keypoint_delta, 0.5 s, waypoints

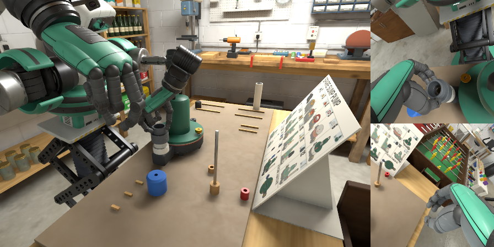R -104 129 292, 0 100 0, 94 0 -34, 16, tips 15 32 124, 24 63 125, 6 62 125, -10 40 66, -22 39 59. L -90 289 581, 7 99 7, 99 -8 9, 34, tips 13 -22 124, 24 -72 125, 5 -70 125, -10 -41 57, -22 -41 52. Base. Camera 1254, -1 43 90, 100 3 0

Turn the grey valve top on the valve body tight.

R500500501495499501503499498t500500500i500500500m500500500r500500500l501500499 L499499503508500500497502499t500503500i500497500m500497500r500500500l500501501 B500500500
